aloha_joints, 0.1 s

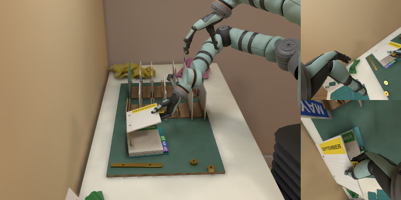R joints 73 82 -81 111 52 -34 -109, 598 -286 136, 96 29 -6, -7 4 -100, 0, tips 13 35 104, 21 45 105, 5 44 105. L joints 146 27 -92 69 -105 99 -139, 484 -98 444, 0 0 -100, -100 0 0, 81, tips 13 10 103, 18 -89 104, 3 -90 105. Torso joints 232. Base. Camera 875 928 800, -19 -88 -44, -97 23 -3
[2.540, 0.467, -1.608, 1.199, -1.840, 1.729, -2.429, 1.00, 0.013, 0.010, 0.103, 0.018, -0.089, 0.104, 0.003, -0.090, 0.105, 1.267, 1.429, -1.410, 1.935, 0.909, -0.592, -1.909, 0.00, 0.013, 0.035, 0.104, 0.021, 0.045, 0.105, 0.005, 0.044, 0.105, 0.232, 0.000, 0.000, 0.000]

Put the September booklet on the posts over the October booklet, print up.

[2.546, 0.467, -1.608, 1.195, -1.839, 1.733, -2.434, 1.00, 0.013, 0.010, 0.103, 0.018, -0.089, 0.104, 0.003, -0.090, 0.105, 1.318, 1.430, -1.478, 1.927, 0.926, -0.564, -1.961, 0.00, 0.018, 0.071, 0.080, 0.015, 0.027, 0.095, 0.003, 0.026, 0.093, 0.230, 0.000, 0.000, 0.000]
